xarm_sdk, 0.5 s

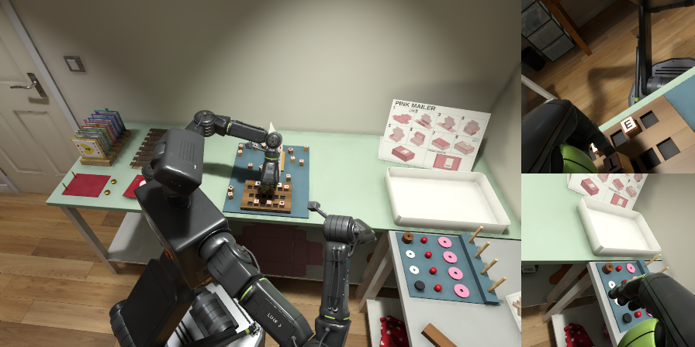R 360 -375 290, 0 0 -100, 100 0 0, 96, tips 15 -12 123, 21 106 124, 4 106 125, -13 107 122, -28 104 102. L 419 99 87, 0 13 -99, 70 71 9, 7, tips 15 -30 124, 16 -60 125, 7 -45 62, -10 -43 56, -22 -42 51. Base. Camera -138 -607 1107, 42 55 -72, 78 -62 -2
right.set_servo_cartesian([360.1, -375.0, 290.4, -179.8, -0.2, 90.0])
right.set_gripper_position(850)
right.move_thumb(14.9, -12.0, 123.1)
right.move_index(21.1, 105.6, 124.2)
right.move_middle(3.9, 106.3, 125.3)
right.move_ring(-12.6, 106.7, 121.6)
right.move_little(-28.2, 104.3, 102.2)
left.set_servo_cartesian([418.6, 98.8, 87.1, 174.9, -5.4, 135.6])
left.set_gripper_position(64)
left.move_thumb(15.2, -30.2, 124.2)
left.move_index(15.6, -59.7, 125.4)
left.move_middle(6.7, -45.0, 62.4)
left.move_ring(-9.7, -42.5, 56.2)
left.move_little(-22.0, -41.9, 50.8)
base.move(0.0, 0.0, 0.0)

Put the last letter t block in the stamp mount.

right.set_servo_cartesian([360.3, -375.1, 290.7, -179.9, -0.2, 90.0])
left.set_servo_cartesian([417.8, 99.7, 71.1, 174.7, -5.5, 135.0])
left.set_gripper_position(0)
left.move_thumb(16.0, -44.2, 119.9)
left.move_index(17.6, -45.6, 120.5)
left.move_middle(6.6, -44.5, 63.0)
left.move_ring(-9.8, -42.7, 56.0)
left.move_little(-21.7, -42.0, 50.8)
base.move(0.1, 0.0, 0.0)
